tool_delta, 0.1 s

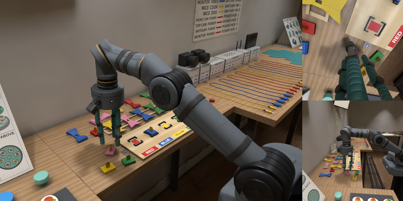R -136 471 688, -1 100 1, 94 1 33, 47. Base. Camera 1383, 0 43 91, 100 0 0

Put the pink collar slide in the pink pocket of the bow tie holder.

R500500517499500500500 B500500500
